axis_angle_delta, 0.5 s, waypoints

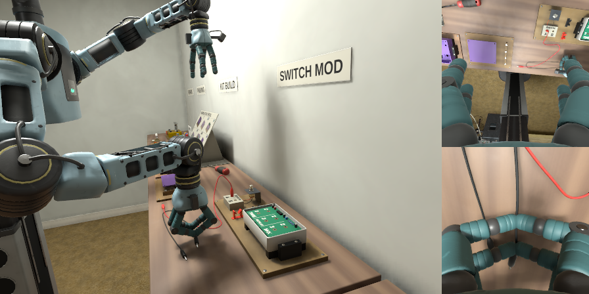R 364 -281 18, 0 1 -100, 100 0 0, 0, tips 19 -3 110, 19 6 110, -19 5 109, -19 -5 109. L 519 -5 437, 0 0 -100, 0 -100 0, 112, tips 19 66 131, 19 -66 131, -19 -66 131, -19 66 131. Base. Camera 235 -852 361, 35 91 -21, 92 -37 -7

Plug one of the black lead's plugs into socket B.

right position: 1.1 0.9 0.8; rotation: 0.88 -0.04 -0.48 5.5; thumb: 0.0 1.3 -1.3; index: 0.0 -2.1 -2.0; middle: 0.0 -1.9 -1.9; ring: 0.0 1.8 -1.9
left position: 0.0 0.0 0.0
base: 0.0 0.0 0.0
